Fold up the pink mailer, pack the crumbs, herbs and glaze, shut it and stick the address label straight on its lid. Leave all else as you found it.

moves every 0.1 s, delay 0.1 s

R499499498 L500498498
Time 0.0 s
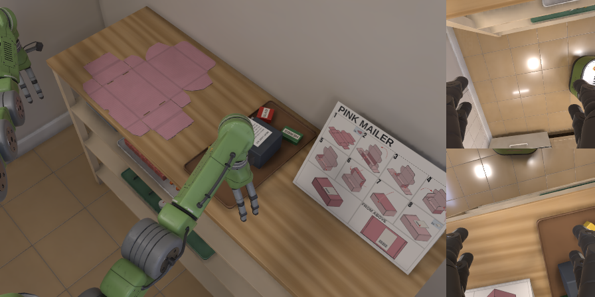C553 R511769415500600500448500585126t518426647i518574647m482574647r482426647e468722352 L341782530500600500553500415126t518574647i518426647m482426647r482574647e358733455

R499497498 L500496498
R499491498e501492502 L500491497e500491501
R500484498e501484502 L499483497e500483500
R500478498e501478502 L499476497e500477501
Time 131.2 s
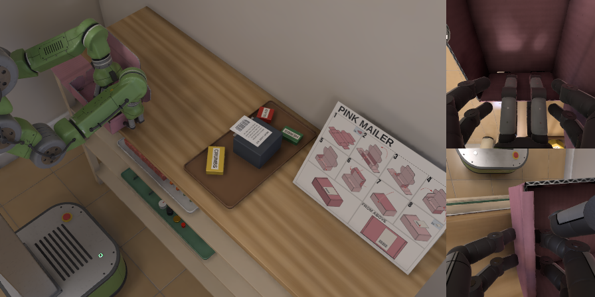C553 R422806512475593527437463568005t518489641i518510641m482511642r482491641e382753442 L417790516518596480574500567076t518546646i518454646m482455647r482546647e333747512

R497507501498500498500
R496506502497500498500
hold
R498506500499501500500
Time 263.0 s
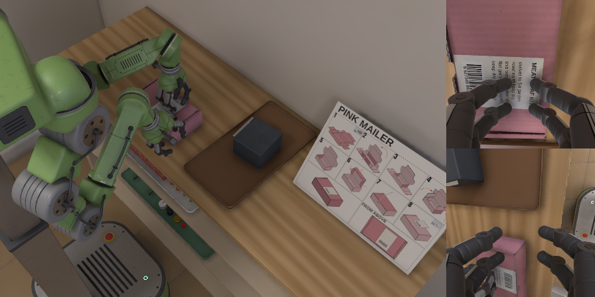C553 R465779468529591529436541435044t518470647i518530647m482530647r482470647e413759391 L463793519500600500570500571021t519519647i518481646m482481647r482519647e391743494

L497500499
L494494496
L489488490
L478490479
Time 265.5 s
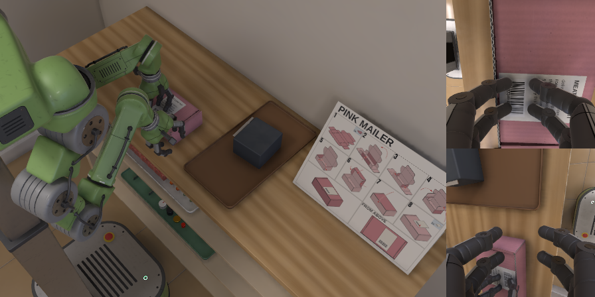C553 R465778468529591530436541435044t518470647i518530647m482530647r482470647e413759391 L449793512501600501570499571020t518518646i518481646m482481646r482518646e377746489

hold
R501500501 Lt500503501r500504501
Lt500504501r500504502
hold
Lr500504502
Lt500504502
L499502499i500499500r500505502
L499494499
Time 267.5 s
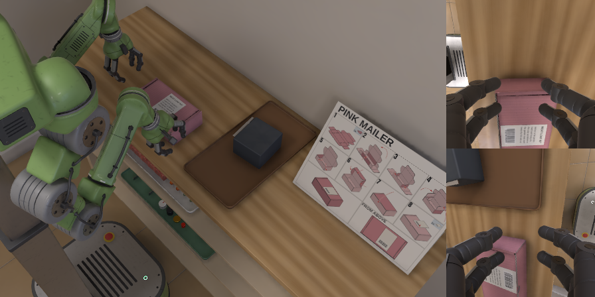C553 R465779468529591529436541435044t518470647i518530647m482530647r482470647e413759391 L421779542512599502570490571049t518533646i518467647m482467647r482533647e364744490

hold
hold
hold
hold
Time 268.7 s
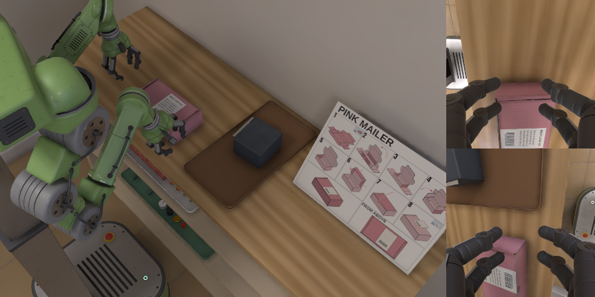C553 R465779468529591529436541435044t518470647i518530647m482530647r482470647e413759391 L420779544512599502570490571049t518533646i518467647m482467647r482533647e364744490

done
